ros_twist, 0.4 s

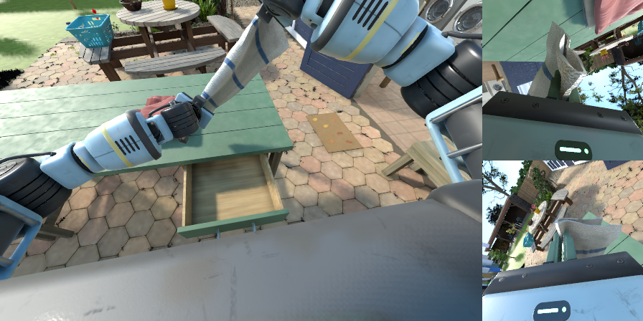R 721 -179 1232, 95 -11 -29, -26 -77 -58, 6. L 677 41 982, 88 -18 -44, 42 74 53, 8. Base. Head -10 55. Camera 167 -13 1339, 57 -10 -82, -17 -98 0

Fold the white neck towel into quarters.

right_twist: {linear: {x: -0.012, y: -0.113, z: -0.122}, angular: {x: 0.46, y: 0.18, z: -0.19}}
right_gripper: {position: 0.007}
left_twist: {linear: {x: 0.006, y: -0.009, z: -0.013}, angular: {x: 0.45, y: 0.09, z: -0.16}}
left_gripper: {position: 0.009}
cmd_vel: {linear: {x: 0.000, y: 0.000}, angular: {z: 0.000}}
head: {pan: 0.00, tilt: 0.00}
